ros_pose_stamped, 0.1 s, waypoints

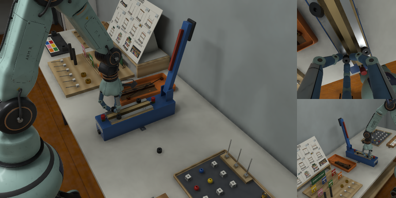R 333 89 101, 0 0 -100, -84 -55 0, 21, tips 0 -19 146, 16 8 145, -16 11 146. Base. Camera 13 -769 863, 39 68 -62, 87 -49 0
pose: {position: {x: 0.3330, y: 0.0894, z: 0.1013}, orientation: {x: -0.880, y: 0.474, z: 0.000, w: 0.001}}
gripper: {position: 0.0212}
thumb: {thumb_x: 0.0000, thumb_y: -0.0193, thumb_z: 0.1461}
index: {index_x: 0.0158, index_y: 0.0078, index_z: 0.1454}
middle: {middle_x: -0.0156, middle_y: 0.0105, middle_z: 0.1458}
base: {forward: 0.0000, left: 0.0000, turn_left: 0.000}

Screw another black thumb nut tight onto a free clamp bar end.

pose: {position: {x: 0.3331, y: 0.0903, z: 0.1038}, orientation: {x: -0.976, y: 0.217, z: 0.000, w: 0.001}}
gripper: {position: 0.0241}
thumb: {thumb_x: 0.0000, thumb_y: -0.0194, thumb_z: 0.1461}
index: {index_x: 0.0182, index_y: 0.0091, index_z: 0.1460}
middle: {middle_x: -0.0158, middle_y: 0.0105, middle_z: 0.1458}
base: {forward: 0.0002, left: 0.0000, turn_left: 0.000}
